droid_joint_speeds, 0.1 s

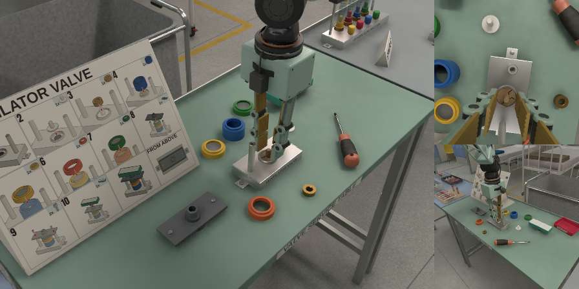R joints -28 52 80 0 48 119, 838 435 64, 0 0 -100, -100 1 0, 34. Torso joints 156. Camera 379 1066 736, 53 -54 -66, -71 -70 0

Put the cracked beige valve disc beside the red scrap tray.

[0.00, 0.00, 0.01, 0.00, -0.01, 0.01, 0.81, 0.000]
